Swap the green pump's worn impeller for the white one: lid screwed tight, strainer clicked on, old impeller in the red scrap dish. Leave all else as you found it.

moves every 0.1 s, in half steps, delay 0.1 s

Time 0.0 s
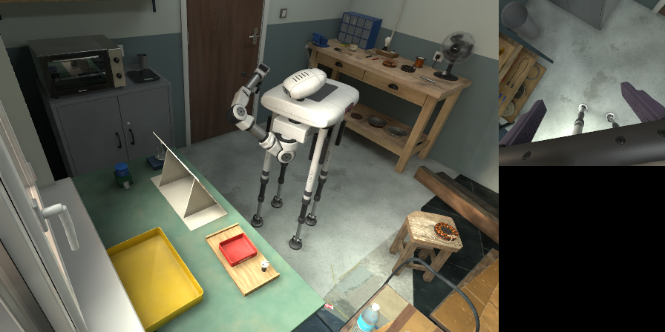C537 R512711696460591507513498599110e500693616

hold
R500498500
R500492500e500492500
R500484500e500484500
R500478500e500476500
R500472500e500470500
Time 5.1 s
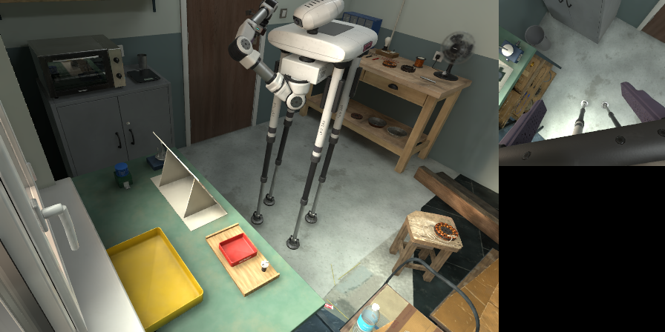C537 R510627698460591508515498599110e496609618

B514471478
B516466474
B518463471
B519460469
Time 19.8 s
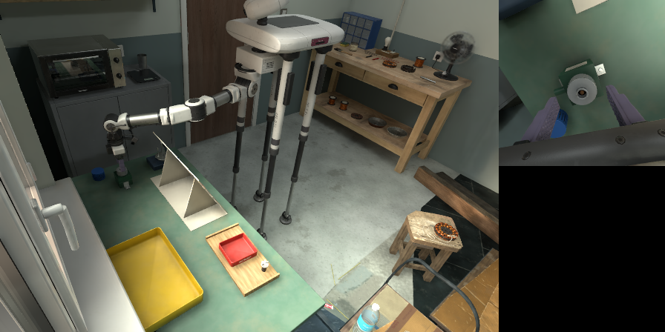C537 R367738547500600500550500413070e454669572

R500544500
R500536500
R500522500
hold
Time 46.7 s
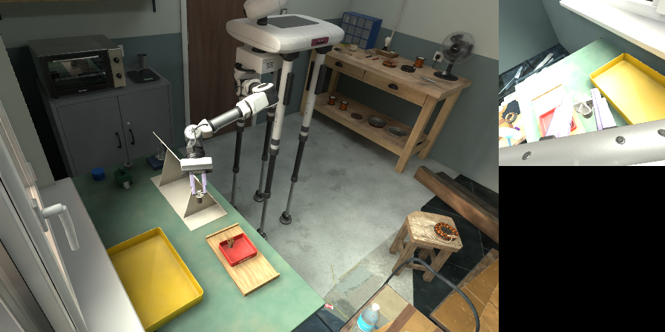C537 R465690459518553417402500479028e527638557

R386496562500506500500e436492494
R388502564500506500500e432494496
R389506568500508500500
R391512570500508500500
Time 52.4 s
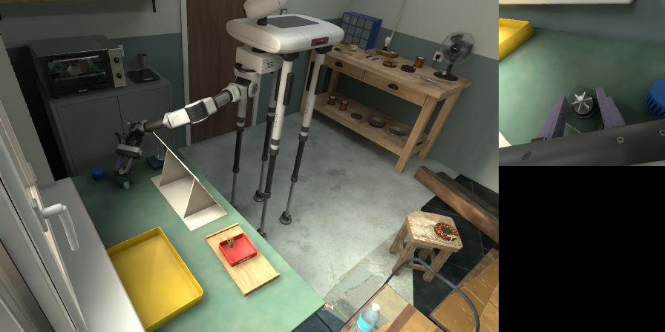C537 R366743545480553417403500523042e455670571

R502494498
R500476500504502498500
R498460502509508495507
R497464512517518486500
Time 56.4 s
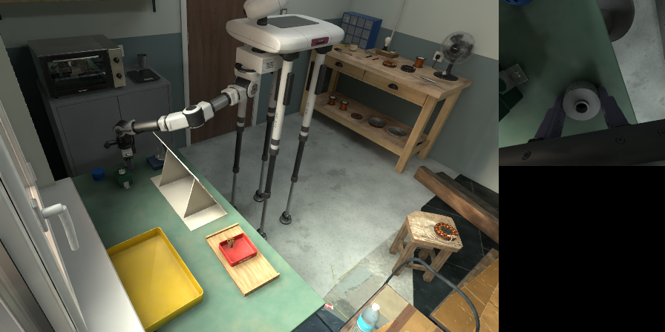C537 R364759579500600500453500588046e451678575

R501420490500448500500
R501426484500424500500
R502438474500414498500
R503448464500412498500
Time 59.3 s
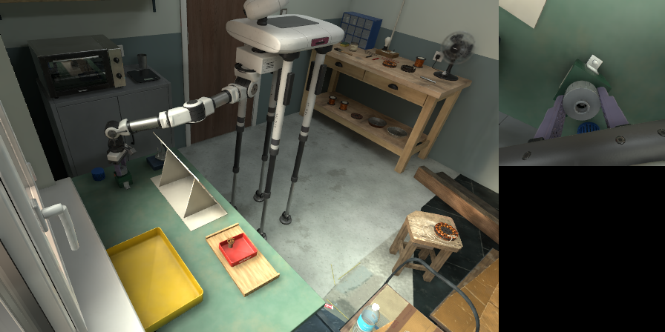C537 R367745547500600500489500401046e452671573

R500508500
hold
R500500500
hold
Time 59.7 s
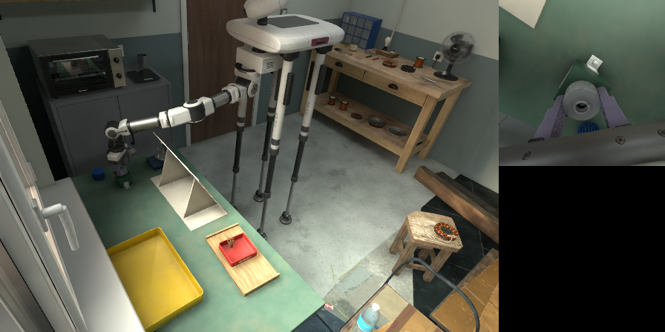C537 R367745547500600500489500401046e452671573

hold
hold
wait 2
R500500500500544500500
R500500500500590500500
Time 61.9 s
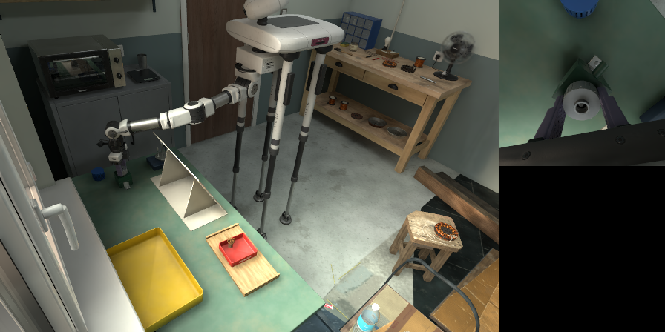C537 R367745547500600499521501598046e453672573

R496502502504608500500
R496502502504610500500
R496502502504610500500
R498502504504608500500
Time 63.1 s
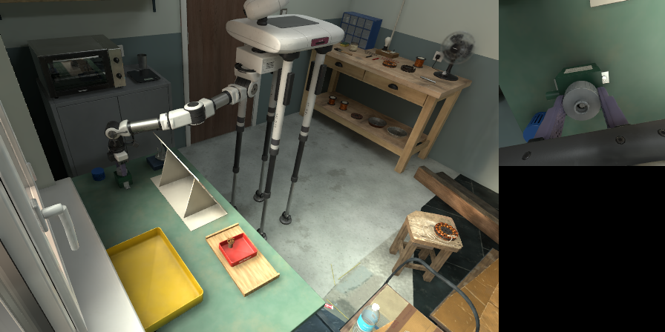C537 R367746547500600500554500416046e452673573

hold
hold
R500500502500500500510
hold
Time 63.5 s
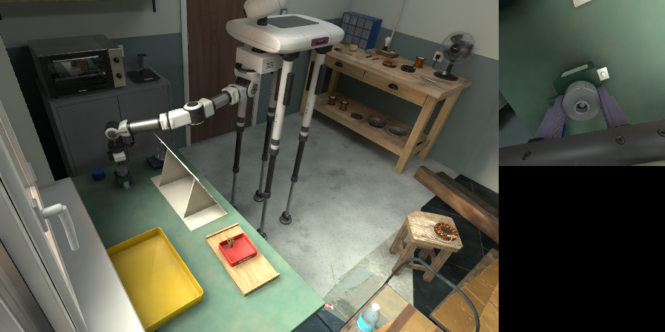C537 R367746547500600500550500413046e452673573

hold
hold
hold
hold
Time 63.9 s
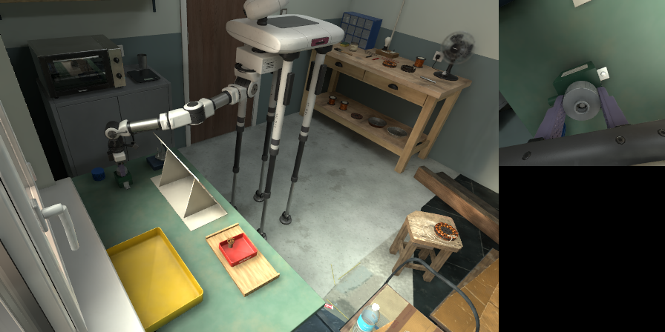C537 R367746547500600500550500413052e452673573

hold
hold
R500500498500492500500
R500500500500458500500
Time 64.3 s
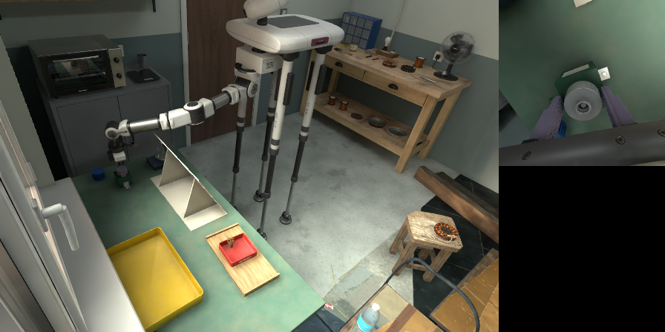C537 R367746547500600500552500414056e452673573

R500500500500420500500
R500500500500402500500
R500500498500398500500
R500500500500398500500
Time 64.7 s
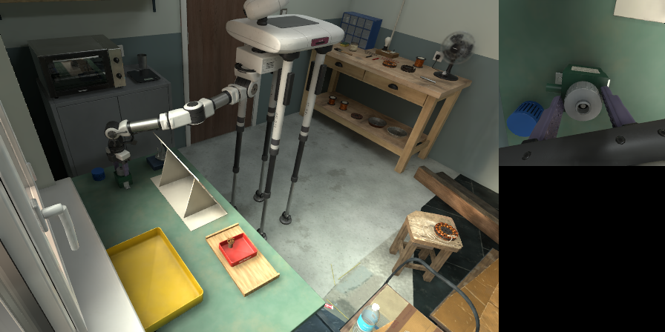C537 R367746547500600500593500464056e452673573

R500500500498398500500
R500500500498398498500
R500500500500398498500
R500500500500398500500
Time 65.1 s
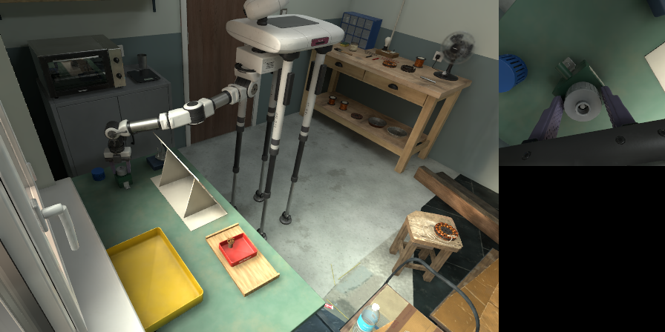C537 R366746547500600500592500538056e452673574

R502500498500398500500
R502500498500398500500
R500500500498398500500
R500500502498398500500
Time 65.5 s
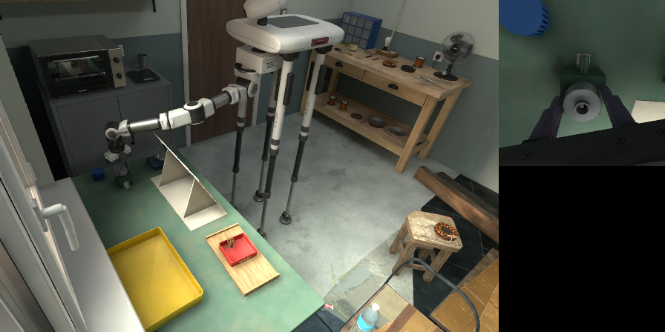C537 R367746547500600500541500591056e452673573

R500500500500398500500
R500500500500398500500
R498500502500398500500
R498500502500398500500
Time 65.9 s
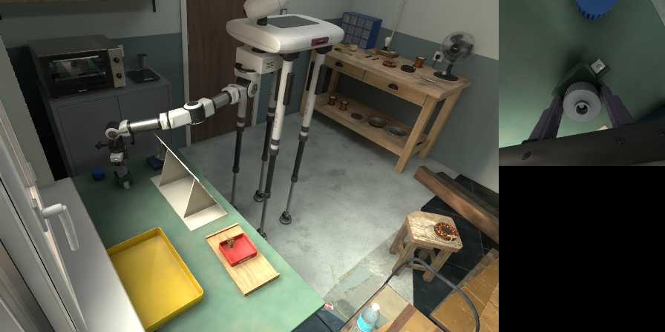C537 R367746547500600500467500594056e452672573

R500500500500398500500
R500500498498398498500
R500500498498398498500
R500500502500398500500
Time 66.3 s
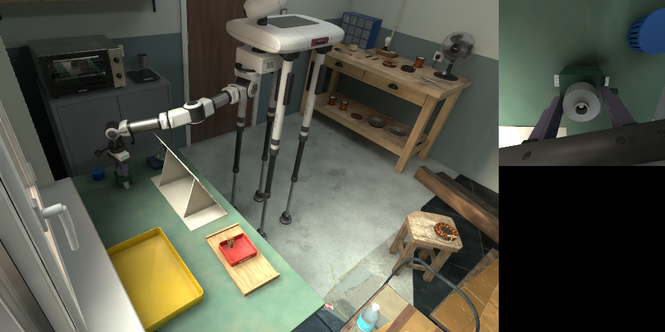C537 R367746547500600500411500546056e452672574

R500500500500404500500
R500500498500440500500
R500500500
hold
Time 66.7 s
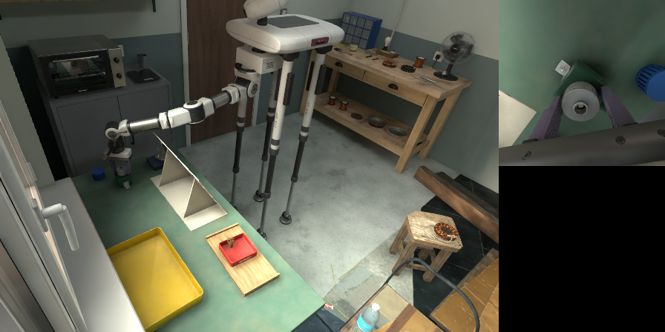C537 R367746547500600500400500502056e452672573

R500500500500500500479
hold
hold
hold
hold
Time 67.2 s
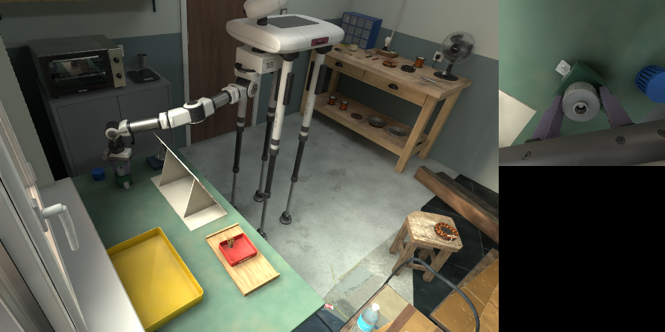C537 R367746547500600500400500502046e452672573

hold
R498500502500508500500
R498500502500544500500
R498500500500584500500
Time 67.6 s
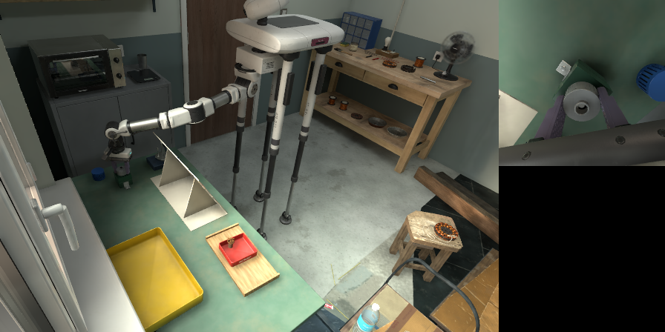C537 R367746547500600500401500515046e452672573

R498500500500602500500
R498500500500606502500
R498500502502608500500
R498500502502608500500
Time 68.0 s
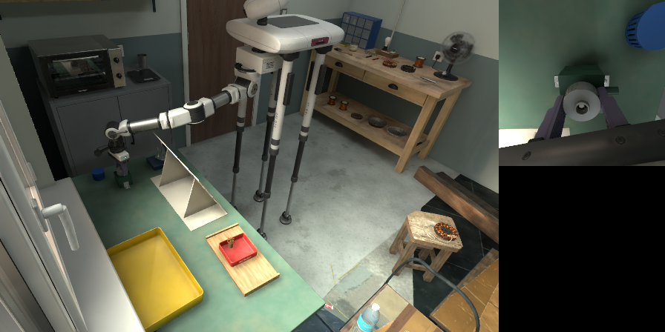C537 R367746547501600500439501579046e452672573

R498500502502606502500
R498500502502606502500
R498500502502608500500
R498500502504608500500
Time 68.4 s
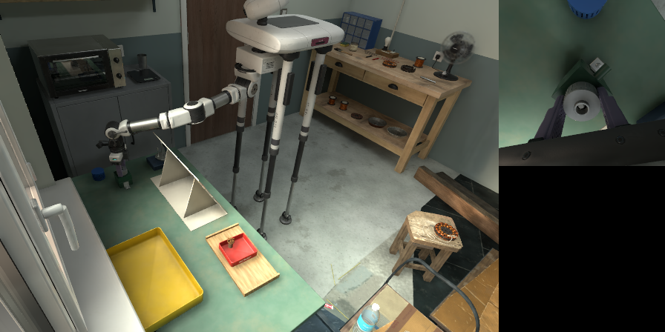C537 R367746547500600499514501599046e452672573

R498500502504606500500
R498500502504606500500
R498500502504606500500
R498500502504606500500
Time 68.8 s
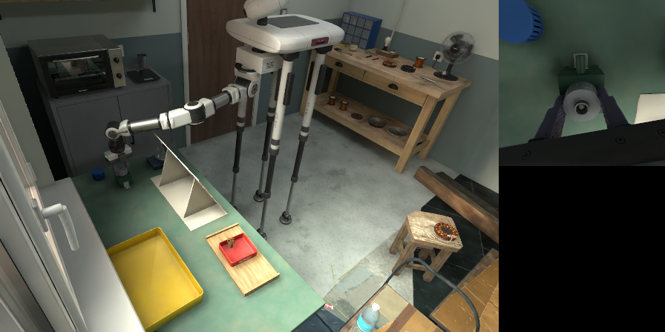C537 R367746547500600499580501560046e453673573

R498500502504606498500
R498500502502608498500
R498500502502608498500
R498500500502602498500
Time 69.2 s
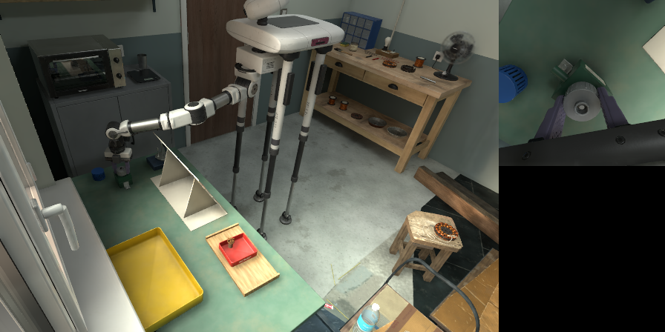C537 R367746547499600499599501485046e453673573

R498500500502578498500
R498500500500554498500
R498500502500544498500
R498500502500540498500
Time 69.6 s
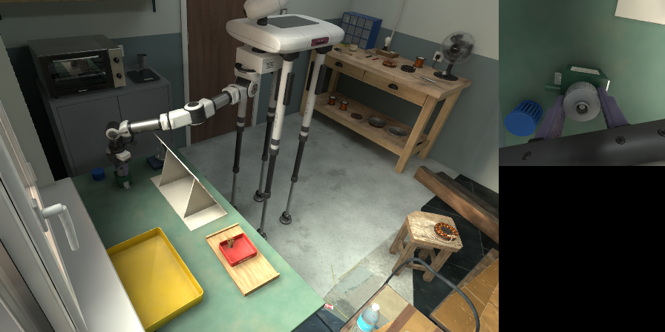C537 R367746547500600500582500443046e453673573

R498500500500526500500
hold
hold
R500500500500500500500
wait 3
R500500500500500500514
hold
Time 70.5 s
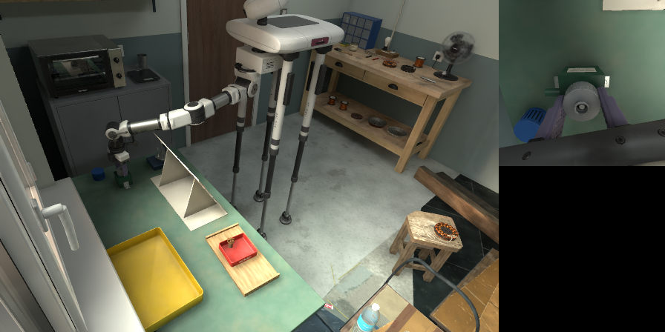C537 R367746547500600500576500435046e453673573

hold
hold
hold
R500484500500504500500
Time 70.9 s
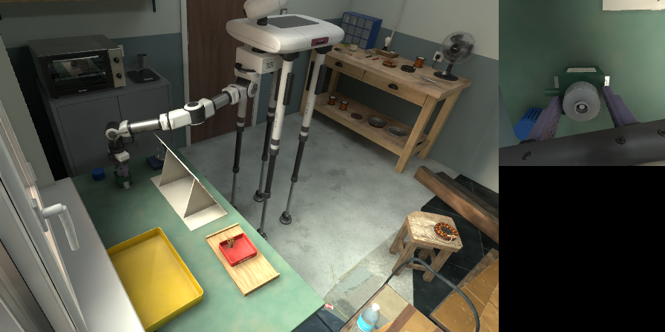C537 R367746547500600500576500435060e453673573

R498466502500502500500
R498466502500472500500
R498480504500436500504
R497490508500416498500
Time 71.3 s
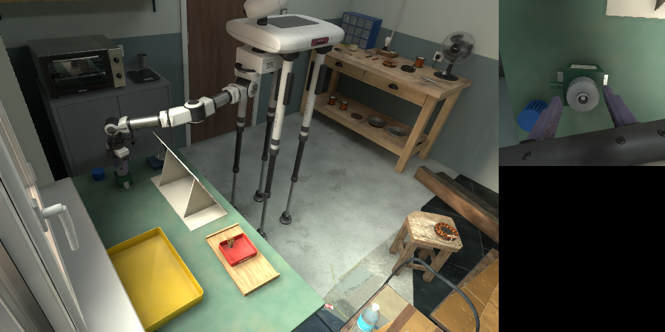C537 R366740548500600500588501453060e453670572

R495492512500412498506
R493492513498412500500
R491494515498412500508
R490494517500412500500
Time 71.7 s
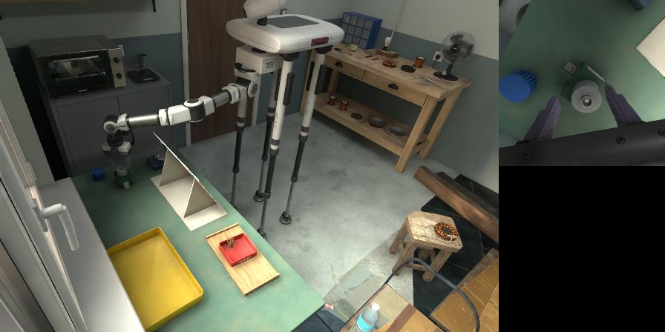C537 R365739550500600500599500516068e452669573

R488496517500412500500
R486498517500412500500
R484500519500412500504
R482502518500412500500
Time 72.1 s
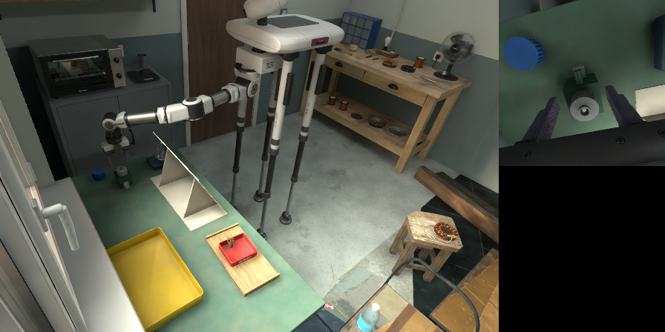C537 R362738554500600500568500573072e450669575

R480502516500410500500
R479504514500410500500
R477504514498412500504
R475506510495414506500
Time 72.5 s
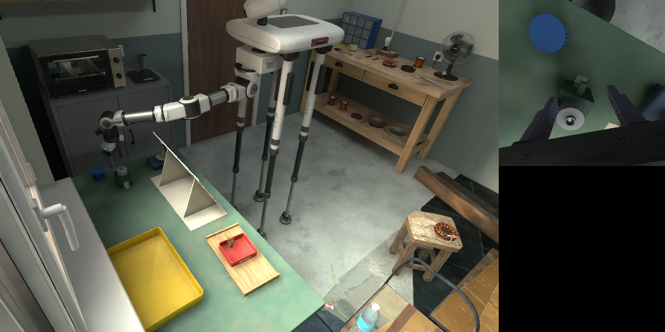C537 R358739557500600500509500600076e445669580

R473506508491416513500
R472504503488416521500
R470504501485420529504
R460508496474436540500
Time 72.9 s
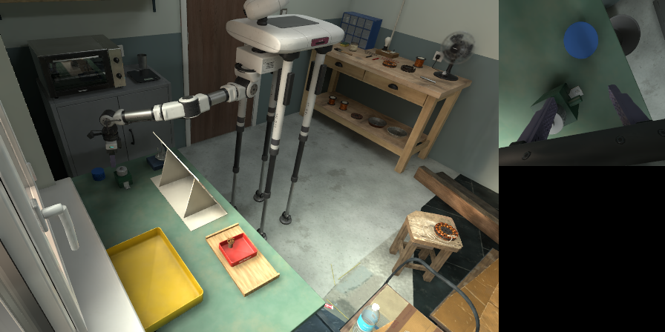C537 R352740558488599489449504586080e447668577

R444512495461458549500
R436514494451470556500
R436518492444474559500
R450520493446478557500e474528526
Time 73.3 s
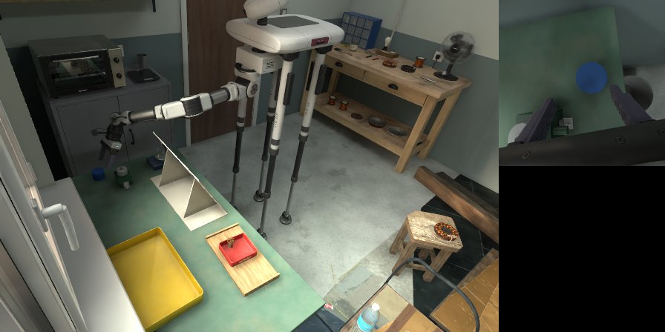C537 R339743557461578452426505568080e447666577

R467522493453482550500
R482514494469488533500
R492504499
hold
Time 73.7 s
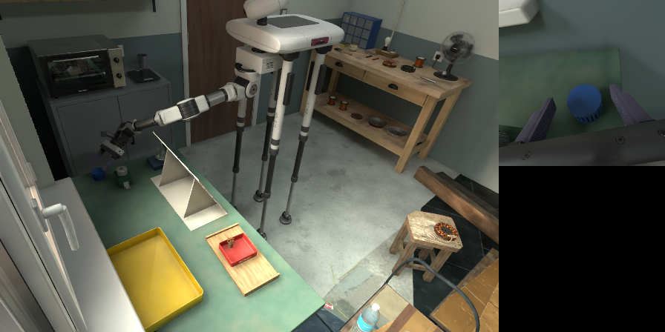C537 R335746556449554433420500560080e444673582

hold
R495528491500500500493
R490552483500500500489
R491558485
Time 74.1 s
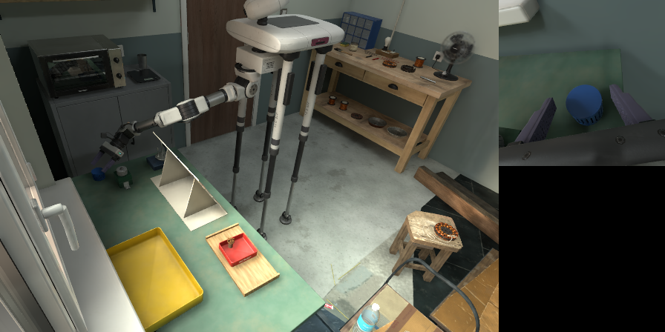C537 R334752554449554433420500560077e442678584

R495544489
R498524496
R498508498
hold
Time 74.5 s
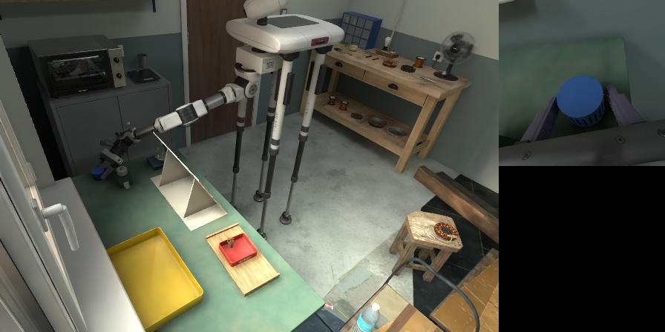C537 R333758553449554433420500560069e441682587

R500502502500500500476
hold
hold
hold
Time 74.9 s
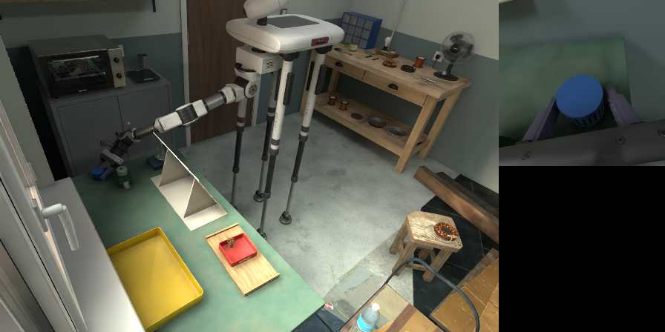C537 R333758553449554433420500560056e441682587

hold
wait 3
R502462498500498500500
R506424497500494500500
R527396490500484500500e515426467
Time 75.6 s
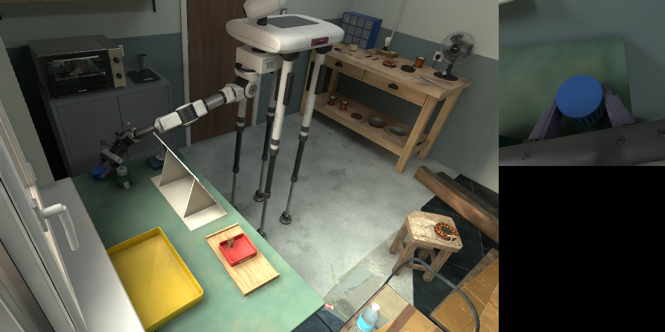C537 R333753553450554432419500559056e442677584

R551394487500476500500e526420462
R582408478500472500500e541426452
R607432474500472500500
R617460473500470500500
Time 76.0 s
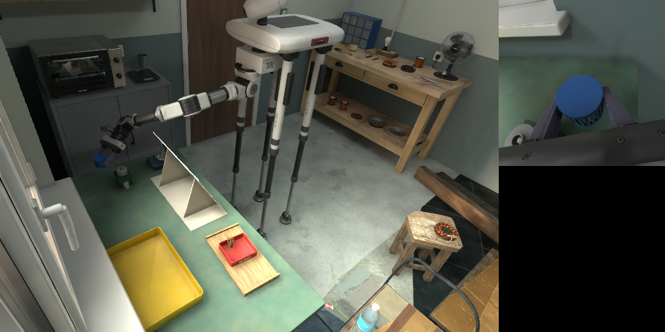C537 R346733550462554425411499545056e451662574

R609482474500468500500
R574512481500472498500
R539534490500478498500
R516530497
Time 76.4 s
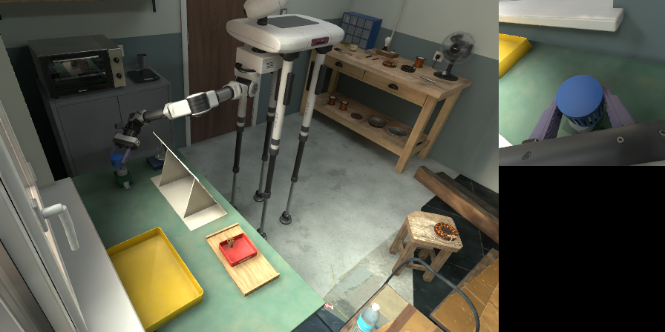C537 R366731545477554419404500527056e457661569

R506510499498496500500
R502500500
hold
hold
